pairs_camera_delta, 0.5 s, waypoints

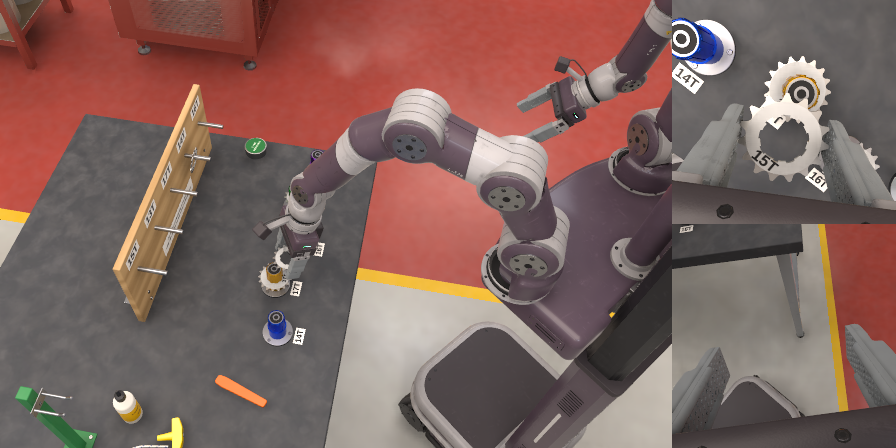R 422 -225 1432, -73 36 58, 7 -81 58, 94. L -99 72 1332, -26 62 74, -33 -77 54, 63. Base. Camera 1252, 3 -57 -82

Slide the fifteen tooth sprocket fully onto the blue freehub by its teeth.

R: position x=+0 y=+0 z=+0 rotation rx=+0.1 ry=+0.0 rz=+0.0 | L: position x=-19 y=+91 z=-49 rotation rx=-0.4 ry=-0.2 rz=-0.1 grip=-10 | base forward=+0 left=+0 turn_left=+0.0
